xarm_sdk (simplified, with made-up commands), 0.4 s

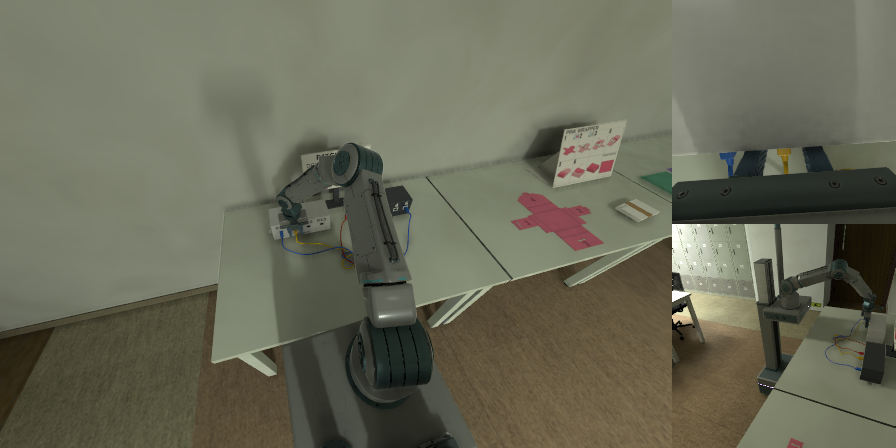R 638 119 45, 9 1 -100, -3 -100 -1, 36. Base. Camera -2 128 812, 63 -19 -76, -29 -96 0
arm.set_servo_cartesian([637.7, 119.0, 45.3, -179.3, -4.9, -2.0])
arm.set_gripper_position(281)
base.move(0.0, 0.0, 0.0)

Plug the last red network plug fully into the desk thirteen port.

arm.set_servo_cartesian([632.1, 116.8, 80.8, -179.4, -5.1, -2.3])
base.move(-0.1, 0.0, 0.0)
